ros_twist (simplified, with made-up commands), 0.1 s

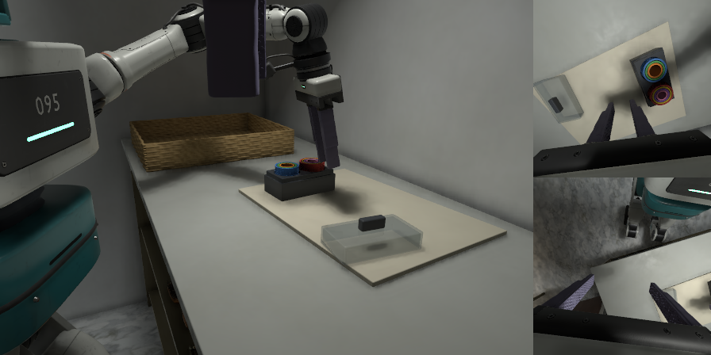R 399 -187 1084, 0 0 -100, 0 100 0, 128. L 525 291 888, 20 6 -98, -26 97 0, 36. Base. Camera 420 -449 1094, -2 95 -31, 100 2 -1

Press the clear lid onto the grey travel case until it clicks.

right_twist: {linear: {x: 0.000, y: 0.000, z: 0.000}, angular: {x: 0.00, y: 0.00, z: 0.00}}
right_gripper: {position: 0.128}
left_twist: {linear: {x: 0.051, y: -0.213, z: 0.003}, angular: {x: -0.06, y: 0.25, z: 0.12}}
left_gripper: {position: 0.036}
cmd_vel: {linear: {x: 0.000, y: 0.000}, angular: {z: 0.00}}
